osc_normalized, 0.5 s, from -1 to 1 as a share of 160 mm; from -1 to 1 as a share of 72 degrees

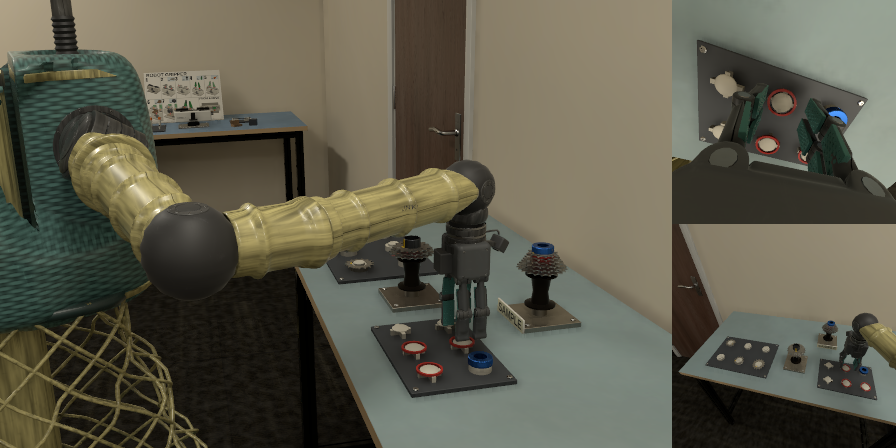R 561 -643 57, 0 1 -100, -21 -98 -1, 51. Base. Camera -95 -1577 564, 40 87 -28, 91 -42 -3

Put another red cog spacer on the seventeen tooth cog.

[0.000, 0.017, 0.004, -0.002, 0.000, 0.000, 0.08, 0.000, 0.000, 0.000]
